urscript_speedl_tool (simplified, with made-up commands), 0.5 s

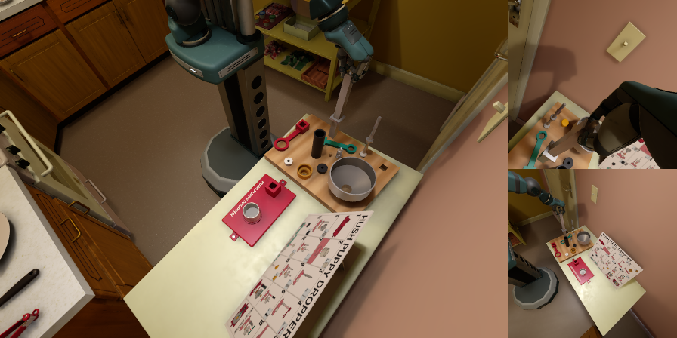R 193 444 531, 3 100 8, 70 3 -72, 5, tips 15 32 124, 16 60 125, 7 45 63. Base. Camera 788, -10 85 52, 99 11 0

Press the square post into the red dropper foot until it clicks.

speedl(in_tool([-0.103, -0.166, 0.028, -0.06, 0.00, 0.13]), a=5)
rq_move(255)
set_thumb([0.000, 0.000, 0.000])
set_index([0.000, 0.000, 0.000])
set_middle([0.000, 0.000, 0.000])
set_base([0.000, 0.000, 0.000])
